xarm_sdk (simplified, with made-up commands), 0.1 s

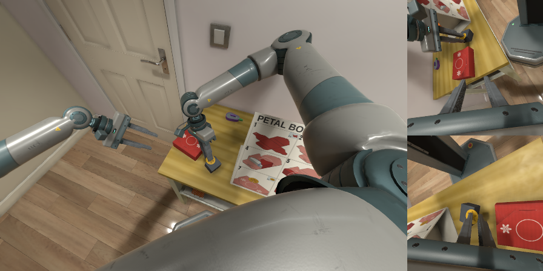R 393 -162 55, -36 -11 -93, 89 26 -38, 15. L 534 48 103, -15 -68 -72, -51 68 -53, 50. Base. Head -22 55. Camera 123 -27 662, 52 -22 -83, -38 -93 0
right.set_servo_cartesian([393.3, -161.5, 55.1, -157.7, 0.4, 106.3])
right.set_gripper_position(98)
left.set_servo_cartesian([533.7, 48.0, 103.0, -143.6, -26.5, -161.6])
left.set_gripper_position(331)
base.move(0.0, 0.0, 0.0)
head.move(-22.3, 55.5)

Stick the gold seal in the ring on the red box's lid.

right.set_servo_cartesian([396.1, -161.1, 54.5, -157.9, 0.3, 106.3])
right.set_gripper_position(94)
left.set_servo_cartesian([533.4, 47.7, 103.2, -143.6, -26.5, -161.6])
base.move(0.1, 0.0, 0.0)
head.move(-22.2, 55.3)
